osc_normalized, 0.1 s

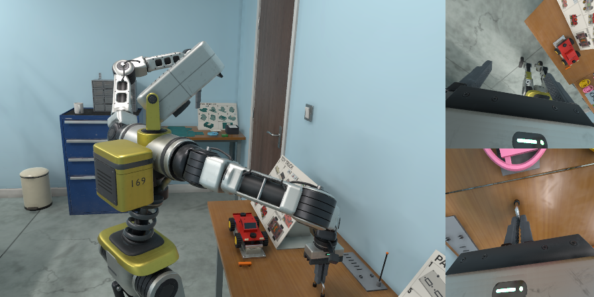R 375 -433 48, -1 0 -100, -85 52 0, 6. L 421 313 518, 0 0 -100, 0 -100 0, 110. Base. Camera -478 -829 721, 67 69 -27, 72 -69 4

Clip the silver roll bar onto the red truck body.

[0.000, 0.000, 0.038, 0.000, 0.000, 0.000, 1.00, 0.000, 0.000, 0.000, 0.000, 0.000, 0.000, -1.00, 0.000, 0.000, 0.000]
